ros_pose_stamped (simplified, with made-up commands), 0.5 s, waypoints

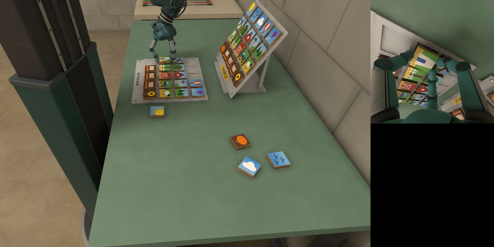R 69 435 853, 14 -2 -99, 95 29 13, 42, tips 0 -51 154, 15 9 152, -16 9 152. Base. Camera 338 -499 1378, -14 71 -69, 98 21 1
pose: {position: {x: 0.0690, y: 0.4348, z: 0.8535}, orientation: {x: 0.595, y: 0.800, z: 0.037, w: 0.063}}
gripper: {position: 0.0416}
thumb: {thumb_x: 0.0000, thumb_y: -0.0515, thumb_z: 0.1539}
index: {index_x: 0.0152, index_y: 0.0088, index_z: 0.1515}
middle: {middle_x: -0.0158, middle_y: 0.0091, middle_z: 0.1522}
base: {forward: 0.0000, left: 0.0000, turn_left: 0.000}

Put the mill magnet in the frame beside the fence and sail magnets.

pose: {position: {x: 0.0695, y: 0.4352, z: 0.8495}, orientation: {x: 0.595, y: 0.800, z: 0.036, w: 0.062}}
gripper: {position: 0.0267}
thumb: {thumb_x: 0.0000, thumb_y: -0.0506, thumb_z: 0.1536}
index: {index_x: 0.0145, index_y: 0.0081, index_z: 0.1516}
middle: {middle_x: -0.0152, middle_y: 0.0084, middle_z: 0.1519}
base: {forward: -0.0001, left: 0.0000, turn_left: 0.000}
